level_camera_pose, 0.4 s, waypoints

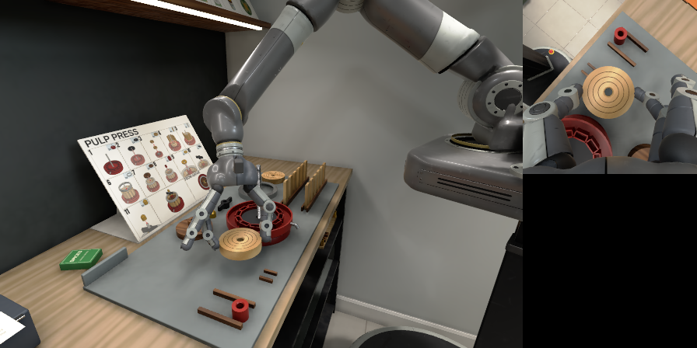R -54 343 533, 10 87 -49, -98 -1 -22, 86, tips 0 -58 176, 30 108 170, 0 51 178, -30 110 168. Base. Camera 429, -1 35 94, 100 2 0
R486586383510587451402499478086t500500500i500500500m500500500r500500500 B500500500

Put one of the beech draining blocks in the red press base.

R493563391509586451402500481071t500510500i500497502m500486499r500487507
